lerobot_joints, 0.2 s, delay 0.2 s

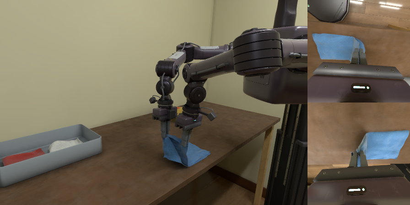R joints 90 20 -104 86 -71 5 27, 497 -31 919, -2 12 -99, -77 -63 -6, 8. L joints 91 26 -105 108 -73 -9 120, 429 53 918, 11 -4 -99, 77 63 6, 2. Torso joints 771. Base. Camera 618 780 1271, -8 -97 -25, -100 8 2
{"right_j1.pos": 90.3, "right_j2.pos": 19.5, "right_j3.pos": -103.6, "right_j4.pos": 85.6, "right_j5.pos": -70.7, "right_j6.pos": 4.7, "right_j7.pos": 26.9, "right_grip.pos": 7, "left_j1.pos": 91.2, "left_j2.pos": 25.8, "left_j3.pos": -104.9, "left_j4.pos": 108.0, "left_j5.pos": -72.5, "left_j6.pos": -9.5, "left_j7.pos": 120.3, "left_grip.pos": 2, "t1.pos": 770.9, "forward.pos": 0.0, "left.pos": 0.0, "turn_left.pos": 0.0}

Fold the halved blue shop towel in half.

{"right_j1.pos": 90.9, "right_j2.pos": 28.6, "right_j3.pos": -102.3, "right_j4.pos": 98.0, "right_j5.pos": -70.0, "right_j6.pos": 1.8, "right_j7.pos": 29.6, "right_grip.pos": 6, "left_j1.pos": 96.0, "left_j2.pos": 19.6, "left_j3.pos": -108.1, "left_j4.pos": 113.0, "left_j5.pos": -72.1, "left_j6.pos": -9.7, "left_j7.pos": 131.3, "left_grip.pos": 0, "t1.pos": 773.2, "forward.pos": -0.1, "left.pos": 0.0, "turn_left.pos": 0.0}
